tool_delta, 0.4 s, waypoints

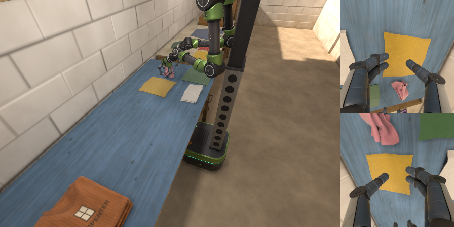R 20 721 1508, -24 97 10, 89 26 -37, 36, tips 0 -27 146, 12 26 146, -12 26 147. L -66 722 1303, -24 97 10, -89 -26 37, 37, tips 0 28 145, 12 -26 147, -12 -26 147. Base. Camera 1725, -1 67 75, 100 2 0

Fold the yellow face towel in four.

R492430629475501503500i500500500m500500499 L509576630525500503501t500501500i500500500m500500500 B500500500
